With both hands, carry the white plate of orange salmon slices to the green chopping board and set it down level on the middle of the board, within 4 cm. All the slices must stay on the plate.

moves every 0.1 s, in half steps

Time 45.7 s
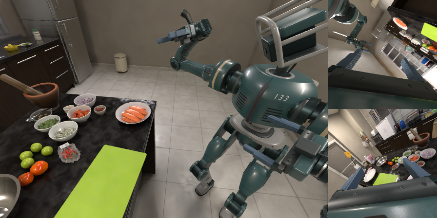C537 R499538426412513454462539584110e525589494 L567578329440510579428538441110e638637290

hold
R497508505 L495504505498500502500
R490520510500498498492 L484512513494502503492
R479540520499496496500 L466522528489502508500
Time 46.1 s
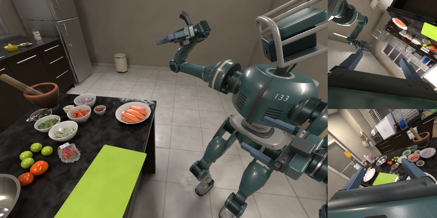C537 R498541427413514453461539584102e524592493 L565580331441511580427535441102e637637291

R469558530501496492494 L450534541482504511494
R460574537502496489500e489612449 L440544551476504516500
R454584540502494489492e515618459 L433548556473504519492
R453592543500494488500e538614471 L427552561471506519500
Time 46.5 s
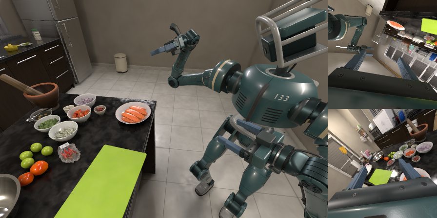C537 R489558435416520449460541582088e522615483 L552589342442518579422515439088e630639295

R453590545500494488493e554598485 L427552561471506519493
R455588542502494487500e554584483 L427552559469506522500
R456586540502494487493e545570476 L429550557469506522493
R456584538502494487500 L431550557469506522500
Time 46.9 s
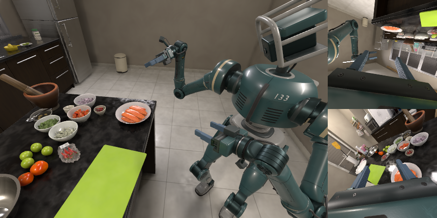C537 R479577444421528445460545580074e533634478 L537600355443526578418489443074e619640301

R457580536502494487492 L434548552469506522492
R461576533500494488500 L435546550469506522500
R463576531500494488493 L437544549469504522493
R464572526502492487500 L439542547469504520500e460492527
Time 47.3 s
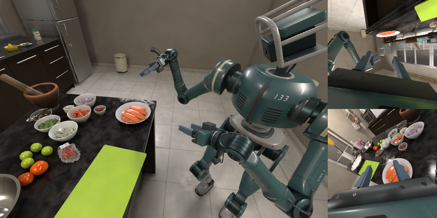C537 R471593451427535441460548578059e540642474 L523609366441534573420464452059e611639306

R466568524502492487492 L442540542469506520492e462490527
R467564522502494487500 L444538540469506522500
R467564522502494487493 L446538540469506522493
R471560519502494487500 L450534537469506522500
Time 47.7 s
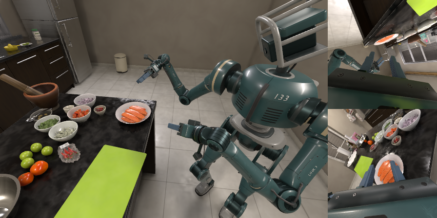C537 R464607455434542438460551577043e543644474 L511618375439541568425443467043e603636311

R472556515500494486493 L451532535469506522493
R474552513500494486500 L453532532469506522500
R475550510502492487492 L455530532469506522492
R477548510502492487500 L458528529469506522500
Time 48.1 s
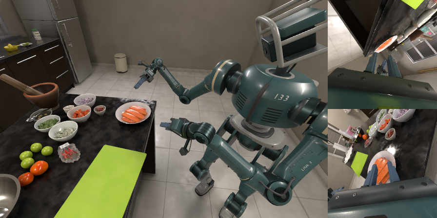C537 R459618458442548434461554574028e543643476 L502624382435546561434426486028e597633315

R479544508502494487500e490492502 L460526527469506522500
R482540503502494487500 L461524523469506522500
R484538501502494487500 L465522520469506522500
R484534501500494488500 L469520520469506520500
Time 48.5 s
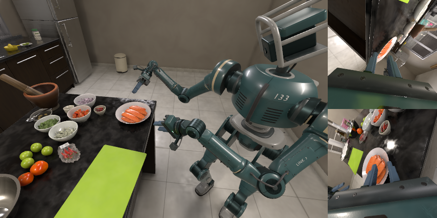C537 R455627458450554432463557573028e541641477 L494629387431548554447416507028e592629319

R485530496500492488500 L469518518469506520500
R489528494502492487500 L470518517469506522500e485492521
R490524492502492489500 L474516513471506521500
R492520491500494490500 L480512512475504519500
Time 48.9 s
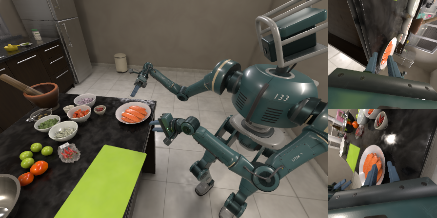C537 R452632457459558430463560571028e538638478 L488633390426548546461412528028e588627323

R494514491500496490500 L483508507478504516500
R497510494501496492500 L489506506482504511500
R497506494 L492504501487502508500
hold
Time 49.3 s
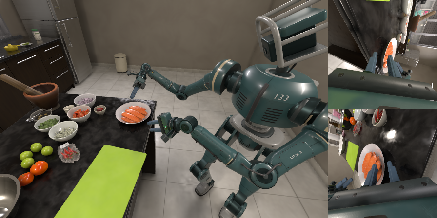C537 R452634456463560429464562570028e536637478 L485634391423547542469413539028e587625324

hold
R500502498 L500500500500500500500
R497508492
R493516485
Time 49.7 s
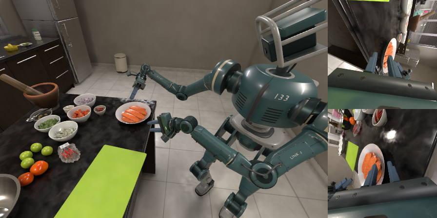C537 R451635454463560429464561570028e536637478 L485634391423547542469413539028e587625324

R490524475500500498500
R486532466
R484532466
R487526472e495510481
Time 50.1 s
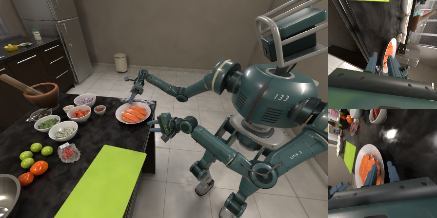C537 R448642448464560429465562570028e536639475 L485634391423547542469413539028e587625324

R490516479
R493512485
hold
hold
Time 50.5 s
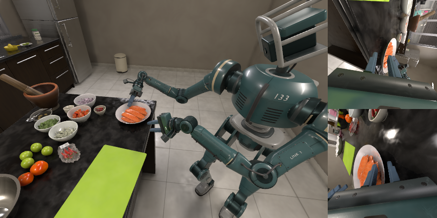C537 R447644445464560429465562570028e535640473 L485634391423547542469413539028e587625324

hold
R500500500500500500472
hold
hold
hold
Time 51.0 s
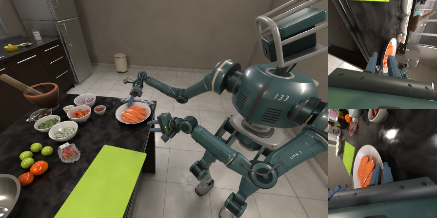C537 R447644445464560429465562570009e535640473 L485634391423547542469413539028e587625324

hold
hold
hold
hold
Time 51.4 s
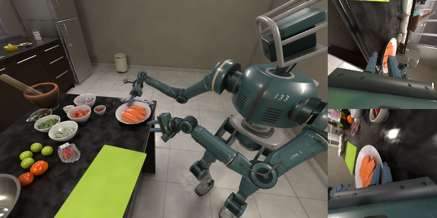C537 R447643445465558427465564568007e535640472 L485634391423547542469413539028e587625324

hold
R499506496
R502506489
R506506477
R509506468
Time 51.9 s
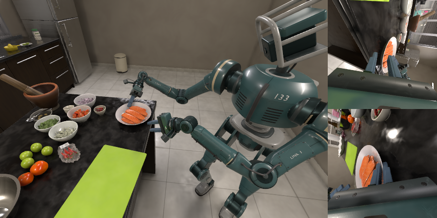C537 R448643443464559427465564569006e535641472 L485634391423547542469413539028e587625324

R512508461
R513508457
R513508459
R510506466
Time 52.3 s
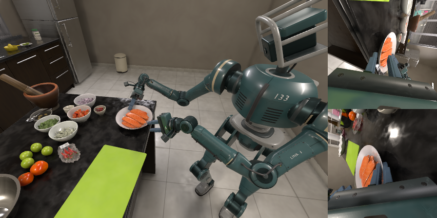C537 R450643435464559427466564569006e537643469 L485634391423547542469413539028e587625324

R508506474
R505508483e502508489
R502508489
hold
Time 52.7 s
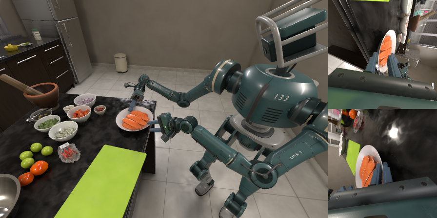C537 R451643432464559427465564569006e538645468 L485634391423547542469413539028e587625324

L500500500
hold
L498502500
L494510503
L489518508
L478528512
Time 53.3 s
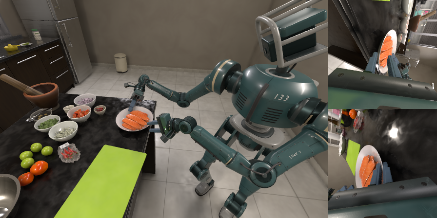C537 R451643432464559427465564569006e538645467 L484636392423547542469413539028e586625325

L469534518
L467532518
L470522517
L478514512
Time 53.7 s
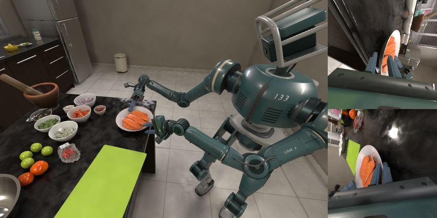C537 R451643432464559427465564569006e538645467 L478642396423547542469413539028e583624332

L485510507
hold
hold
L500500500
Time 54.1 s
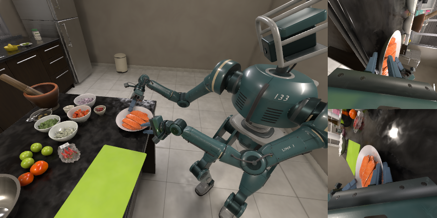C537 R451643432464559427465564569006e538645467 L476643397423547542469413539028e582623334

L500500500500500500472
hold
hold
hold
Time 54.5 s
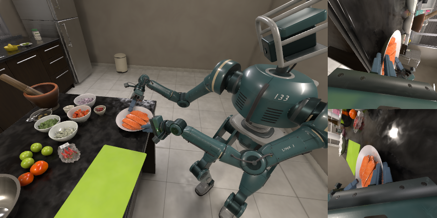C537 R451643432464559427465564569006e538645467 L476643397423547542469413539009e582623334

hold
hold
hold
hold
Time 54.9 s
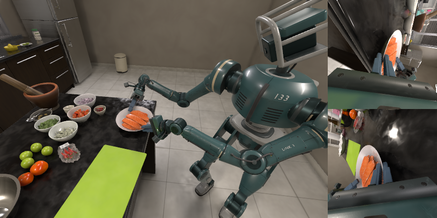C537 R451642432464559428465564569006e537645468 L476643397423548541468414541008e582622334

R502500498 L498490498
R501490496 L497480496e498490488
R498476488 L496462489e494478477
R499466480 L495448483e495476472
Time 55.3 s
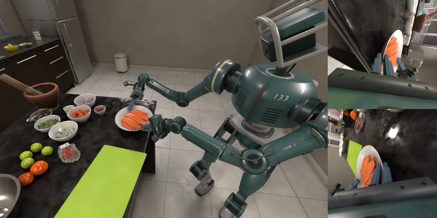C537 R451639430464560428466563570006e536644468 L476640395424550541467415542007e581619332

R498474478 L497456480
R499486480505498503500 L497466482
L498478490
hold
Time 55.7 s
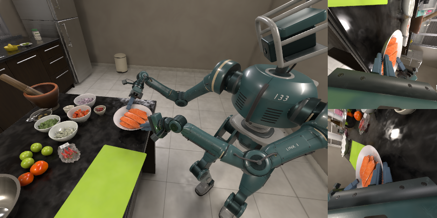C537 R450635427464559428466564569006e534642467 L475636392424550541467415542008e580616329

L500490500509500507500
R500506500
L500492500509498507500
hold
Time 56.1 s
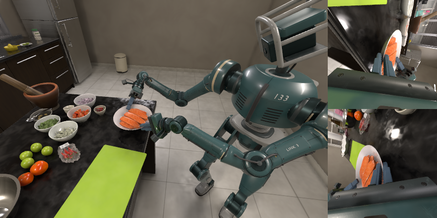C537 R450635427465559428465564569006e534642467 L475636392423548542468414540008e581616329

hold
hold
L500492500507498507500
R501506494 L499492496
R499506484 L497492484
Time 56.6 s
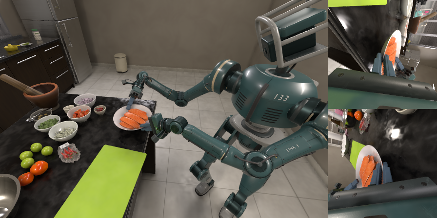C537 R450635426464559428465564569006e534642467 L475636391423547542469414540008e581617328

R494506466507498503500 L495490468507496505500
R491506449507496503500 L494488452507494505500
R488506431507494503500 L491486437507494505500
R485506413505494503500e475496460 L490484420507492505500
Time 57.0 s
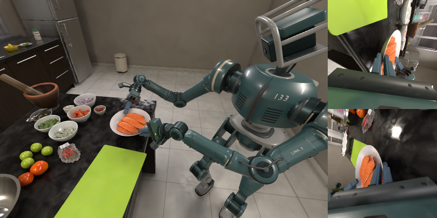C537 R448635414467559427463564568007e530642463 L474635380422548540467414538009e582616323

R481506402505494503500e471494450 L488486409505490505500
R480508396507492503500e470492446 L488486405505490505500
R480510396507494503500e470488444 L488488405507490505500
R482510394507494503500e471486440 L487486403505490505500
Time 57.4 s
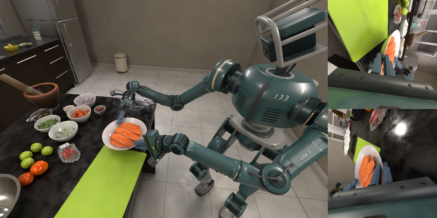C537 R444635392472559424460565565007e524640451 L472634360420548536465414536009e585614314

R482510394507494505500e473484438 L487488401505490507500
R480510394507494505500e473480436 L487490401505490507500
R480512394507494505500e474476433 L487492403505490505500
R480512396509494505500e476470431 L488494405505490505500
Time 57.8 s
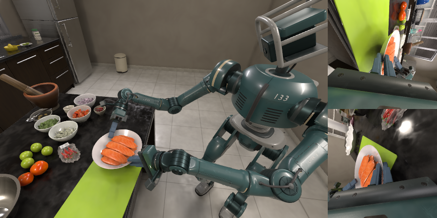C537 R439635370476558422456565562007e518635438 L469634339418548532463414534009e588612308

R480514398509494505500e480468430 L488496407505490505500
R481516404507496505500e483466434 L489498411505490505500
R483520416507496505500e488466441 L489502423505490505500
R485522427 L490506433
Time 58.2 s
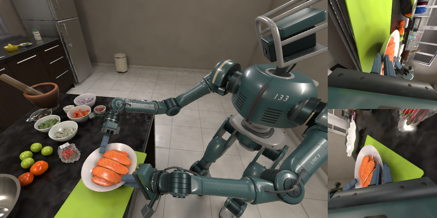C537 R436637350480559421453565560007e513627424 L467636321417548528461413532009e588611307

R489530447507498505500 L493512450503494506500
R492536465 L495518468503494506500
R495538483 L497520482
R497534492 L499516492
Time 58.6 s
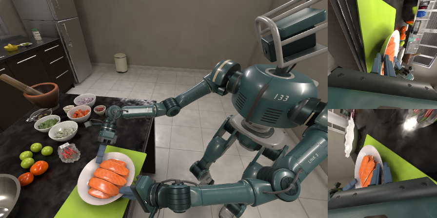C537 R435642343482558421452565559007e513623417 L466641314416548526461414532009e587611309

R498526500 L500510500
R498518502
R500516502509502505500
R500516502
hold
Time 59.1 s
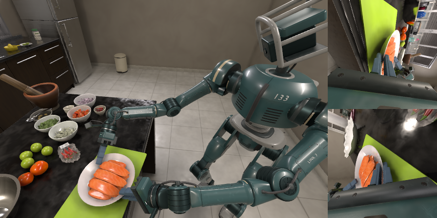C537 R435643343481558421451565559007e513623417 L466642314416547525461413532009e587612310

R500516502509502505520 L498500500500500500518
hold
hold
hold
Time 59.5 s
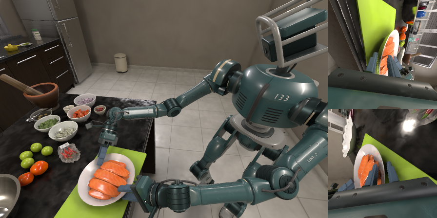C537 R435643343480559422451562561026e513624417 L466641314415547525462413532027e586611310

R495512505 L502508498
hold
R496508511 L504500497
R499500518 L513494494
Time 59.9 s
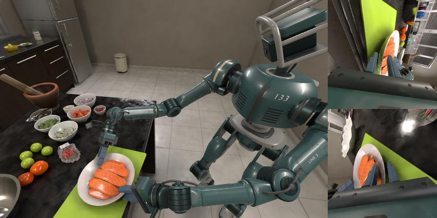C537 R435643344479560423451562561026e513624418 L467641314415547525462413532027e587612309

R505488532 L529484491
R517470540 L547474488
R525452551500500500510 L563460487500500500509e562512435
R533444559e507524541 L575452487
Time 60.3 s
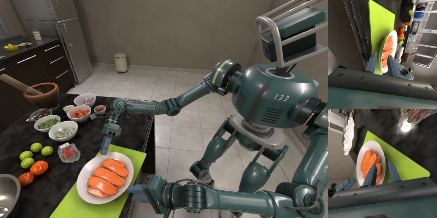C537 R439636353479561423451561562035e514628424 L477635312415547525461413532033e597614298

R536442557500498498523e508520537 L576450491500500500525
R536448546 L566452495
R530460535500500500515 L550462497500502500515
R522474523 L532474499
